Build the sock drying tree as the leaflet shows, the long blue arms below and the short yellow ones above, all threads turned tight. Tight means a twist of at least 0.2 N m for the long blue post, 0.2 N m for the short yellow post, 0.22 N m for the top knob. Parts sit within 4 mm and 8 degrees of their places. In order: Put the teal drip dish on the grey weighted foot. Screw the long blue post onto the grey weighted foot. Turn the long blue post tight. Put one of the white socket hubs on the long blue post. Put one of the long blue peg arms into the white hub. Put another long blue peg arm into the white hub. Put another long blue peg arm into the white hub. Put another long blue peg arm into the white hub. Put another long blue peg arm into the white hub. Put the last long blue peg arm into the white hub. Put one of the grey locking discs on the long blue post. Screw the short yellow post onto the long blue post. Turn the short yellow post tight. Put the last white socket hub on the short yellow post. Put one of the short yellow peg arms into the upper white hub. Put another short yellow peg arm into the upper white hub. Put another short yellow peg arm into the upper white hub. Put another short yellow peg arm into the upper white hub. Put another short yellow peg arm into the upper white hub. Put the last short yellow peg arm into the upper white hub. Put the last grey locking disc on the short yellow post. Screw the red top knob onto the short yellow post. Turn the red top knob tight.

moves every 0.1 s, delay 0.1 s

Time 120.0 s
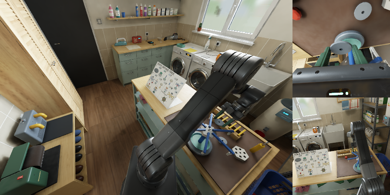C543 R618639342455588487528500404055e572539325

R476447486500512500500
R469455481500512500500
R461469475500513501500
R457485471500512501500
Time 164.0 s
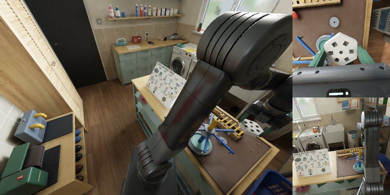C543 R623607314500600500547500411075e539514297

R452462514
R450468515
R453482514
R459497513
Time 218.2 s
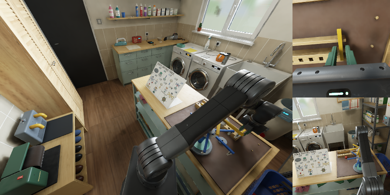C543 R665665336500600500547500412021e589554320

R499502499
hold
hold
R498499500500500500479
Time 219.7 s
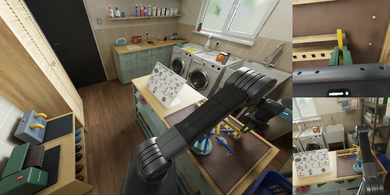C543 R664657336500600500546500411009e587552320

R476444494500505500500
R466448493500509500500
R460450491500511501500
R458452491500512501500
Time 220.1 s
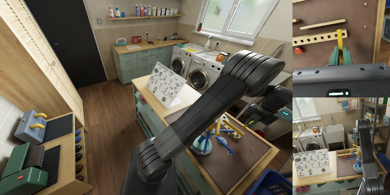C543 R653634334501600500537500407009e574536315

R457453491500513501500
R457453491500513500500
R456454491500512500500
R454456491500512501500
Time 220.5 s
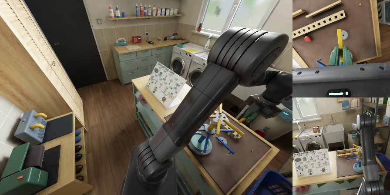C543 R635613330501600500519500402009e554521307

R453458490500512501500
R452461490500512501500
R453470490500510501500
R458481491500507501500
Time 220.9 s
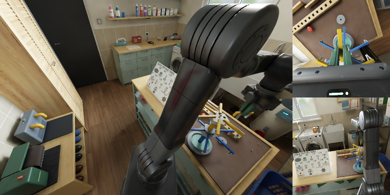C543 R615596326501600501502501400009e533512298

R472497495
R486510498
R495510500499501500500
hold
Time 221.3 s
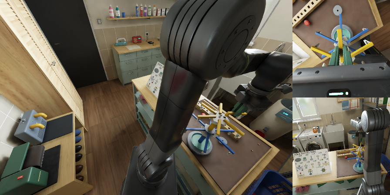C543 R605596324500600500497500400009e522509293

R499500500500500500500
hold
hold
R499500500500500496500
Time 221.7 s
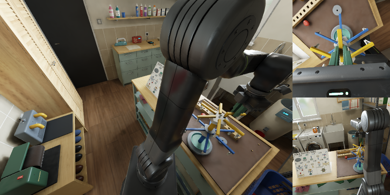C543 R605596324500600500497500400009e522509293

R499501500500500494500
R499502499500500495500
R499503499
R499505500
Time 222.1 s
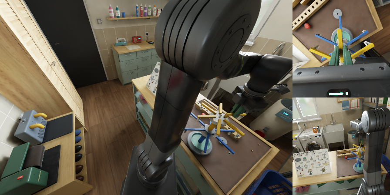C543 R605597323506600500497500400009e520509292

R499506501
R499507500
R499508500
R499507500
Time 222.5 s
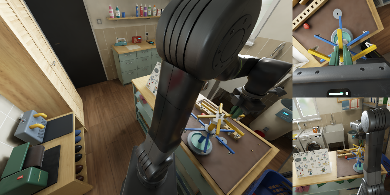C543 R605600323506600500497500400009e520509292

R499506500
hold
hold
hold
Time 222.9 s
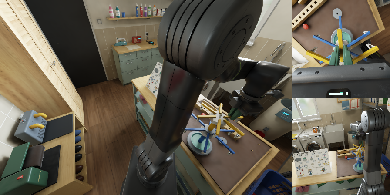C543 R605602323506600500497500400009e521509293

R499500500500500500512
hold
hold
hold
R501492500
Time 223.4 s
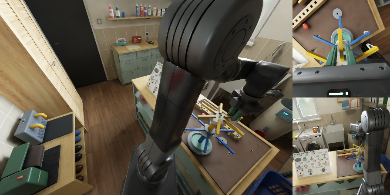C543 R605602323506600500497500400021e521509293

R505479499
R519475498
R540481496
R553499495500501501540
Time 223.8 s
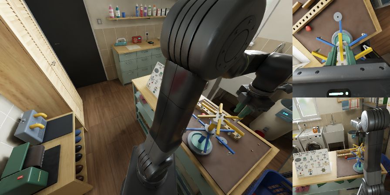C543 R612594323506600500497500400021e523509293

R554520495500503502540
R543537496500509505540
R529549497501518511540
R517557499504526516526
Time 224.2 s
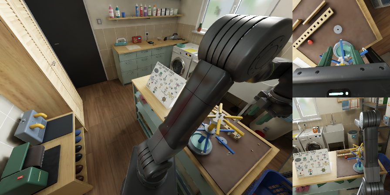C543 R632605321499600500487500401055e543515300

R509560500506530518500
R502561502509531518500
R498560504511531517500
R496560505513531516500
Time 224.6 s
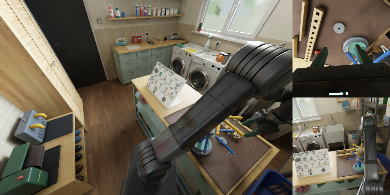C543 R636631321475595517445501417070e567528304

R495559505514531514500
R495555505513527511500
R495549504511519507500
R494539502507512504500
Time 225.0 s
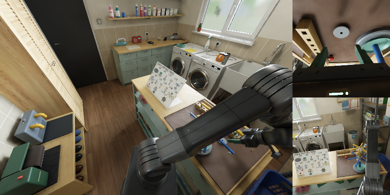C543 R634659324471583548414500449070e586543298

R495528501
R496516501501501500500
R498506501
hold
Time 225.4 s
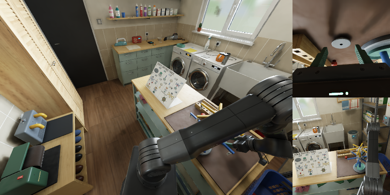C543 R633667324472581552412500453070e589547298

hold
R497504502
R496509505
R496510506
R497508506
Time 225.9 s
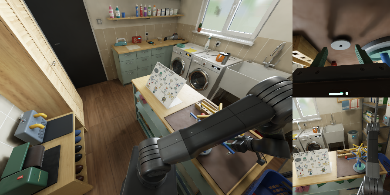C543 R632670325472581552412500453070e590548299

R497505504
R497503503
R498502501
R499501501
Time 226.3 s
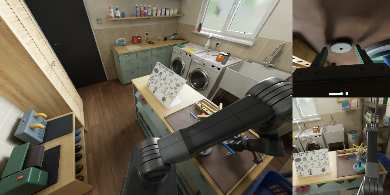C543 R631672327472581552412500453070e591549300

hold
R499499500500500499475
hold
hold
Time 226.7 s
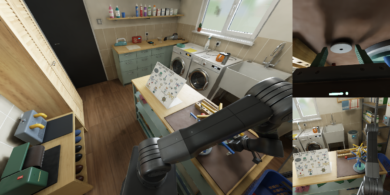C543 R631673327472581552412500453070e591549300

R499500500
hold
hold
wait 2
R501486500
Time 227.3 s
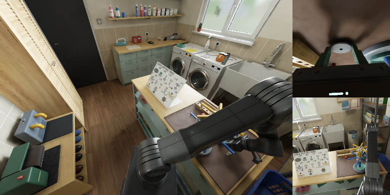C543 R631673327473581552412501453055e591549300

R505471500
R509456500
R512448500
R513443499
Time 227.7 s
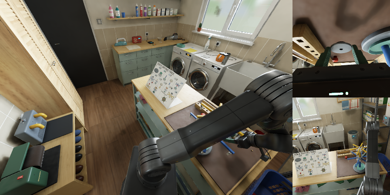C543 R634659327473581552412501453055e586544299

R511442499
R508441499
R506441500
R502441500
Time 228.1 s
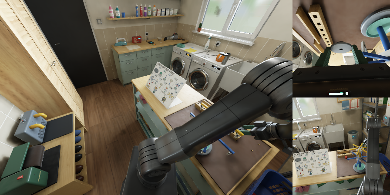C543 R639633327473581552412500453055e577534297

R497441499
R491442499
R485443499
R474448498
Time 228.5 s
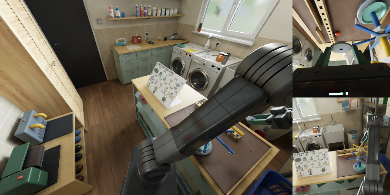C543 R637608327473581552412501453055e567526295

R464454498
R454465498
R447476498500500501500
R443488498
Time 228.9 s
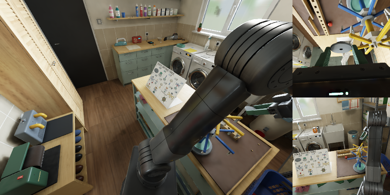C543 R621590326473581552411501454055e549517292

R443497498
R449504499
R457507499
R469508499
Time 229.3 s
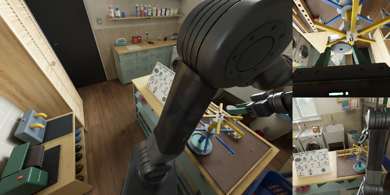C543 R598589325473581552411500454055e528510289

R479506500
R489503500
R496501500
hold
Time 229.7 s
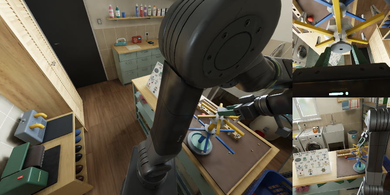C543 R590592325473581552411500453055e520509287

hold
hold
hold
R499500501
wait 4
R499501500
R499503500
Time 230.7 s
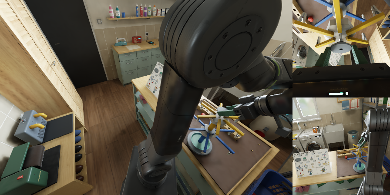C543 R591592325472581552412500453055e520509287

R499504500
R499505501
R499507501
R499510500
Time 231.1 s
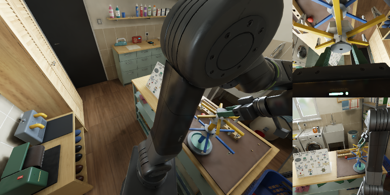C543 R591594325473581552411500453055e521509288

R498511500
R499509500
R499507500
hold
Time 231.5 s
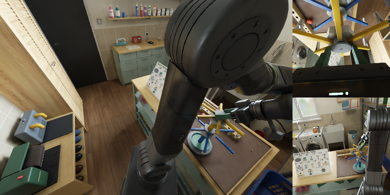C543 R591598325472581552412500453055e522509288

hold
hold
R499500501500500500511
hold
hold
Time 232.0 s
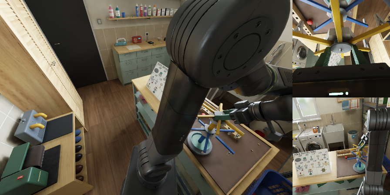C543 R590599325472581552411500453055e523509288

hold
hold
hold
R500492499
R502479497500499499500
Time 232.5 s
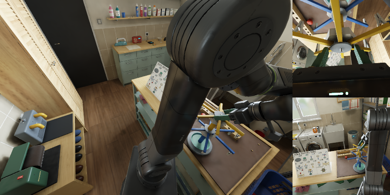C543 R590599325472581552411500453066e523509288

R505469504498494498500
R510463520496486497500
R515471536494479496488
R520488546493473495500
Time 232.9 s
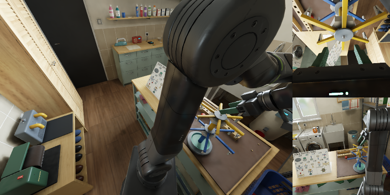C543 R594587328470583547417501445066e523509289

R522507549493470493500
R522521549494470492500
R520530545495470491500
R519537541496470490500
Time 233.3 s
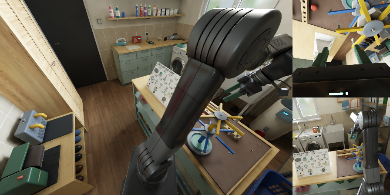C543 R603588348463590523447500415066e539514302

R518543537498470489500
R517548533499470489500
R516551529500470489500
R515554526501470489500
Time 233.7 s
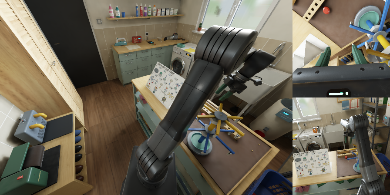C543 R611606364471596503491500400054e550523319

R513556521502470489500
R511557518503469489500
R509558514504470489500
R507560511506472490500
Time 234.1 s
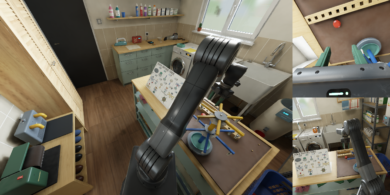C543 R617630374487599495536500407054e555531331

R504556508505477492500
R502549504504484495500
R501539502503491497500
R500528500
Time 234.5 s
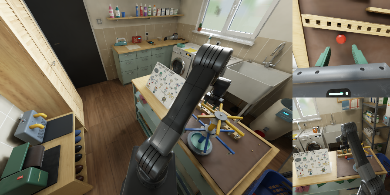C543 R620654379499600499566500424054e560539339

R499516499
R499506499
hold
hold
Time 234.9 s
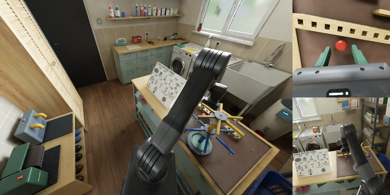C543 R620663379500600500568500426054e562542341

hold
hold
hold
R499499498
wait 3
R498507499
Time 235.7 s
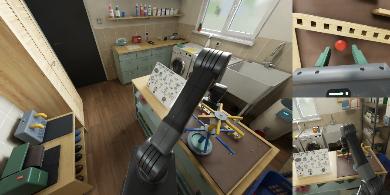C543 R620663379500600500567500426054e562542341

R498516499500499500500
R498518499
R499514499
R499510499
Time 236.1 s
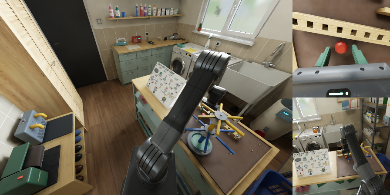C543 R620668379500600500568500427054e564545343

R499506499
R499503499
hold
hold
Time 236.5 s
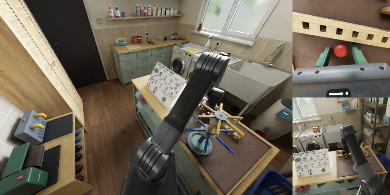C543 R620672379500600500568500427054e565547344

R499499499500500500471
hold
hold
hold
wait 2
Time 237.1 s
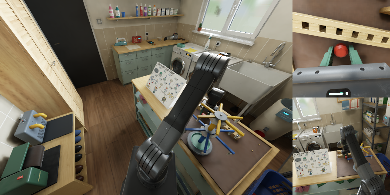C543 R620672379500600500568500427035e565547344

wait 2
R499486499
R498470499500497500500
R498455498500488500500
R498447497500478500500
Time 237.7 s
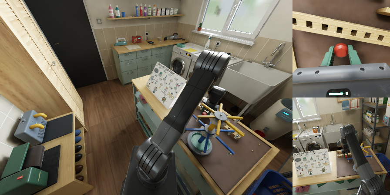C543 R620666378500600500569500428034e563543342

R497445496500469500500
R496446495500462500500
R496447493500459500500
R495448490500459500500
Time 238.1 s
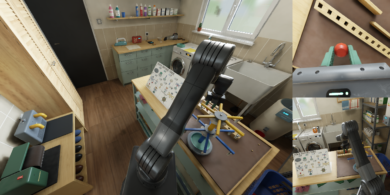C543 R619643377500600500594500465034e555533334

R493449488500459500500
R491450486500459500500
R490451483500459499500
R489453479500459499500
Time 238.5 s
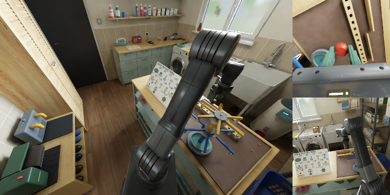C543 R617621373500600501596500526034e547524324

R486455475499459500500
R484458472499459500500
R483462469500459500500
R481466465500459500500
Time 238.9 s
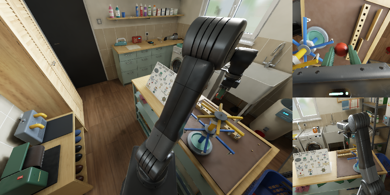C543 R611601362501600500563499578034e537516313

R478471461499459500500
R476477458499459500500
R475485456500460500500
R475492455500463500500
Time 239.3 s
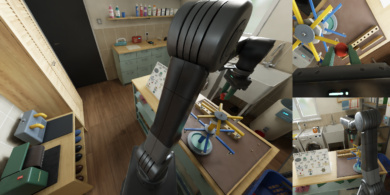C543 R603589346501600500506500600034e525511299

R477500458499472500500
R480506464499483500500
R486509475499492501500
R491510485500497501500
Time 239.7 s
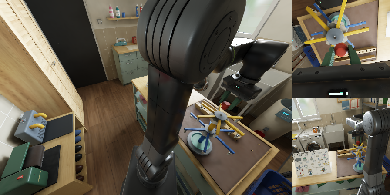C543 R593588328501600501464500593034e512508288

R496507493500499500500
hold
hold
hold
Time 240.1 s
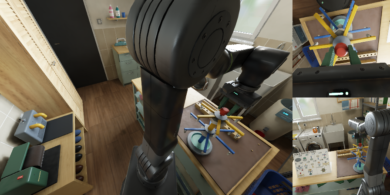C543 R591591324500600500461500592034e510508286

hold
hold
R500500501
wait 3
R498500500500497500500
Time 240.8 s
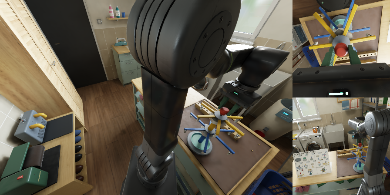C543 R591591324500600500461500592034e510508286

R497501500500494500500
R497502500
R498503500500498500500
R499505500
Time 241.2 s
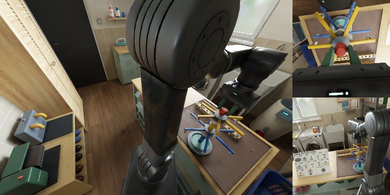C543 R590592324500600500456500590034e510508286

R500507500
hold
hold
R500500500
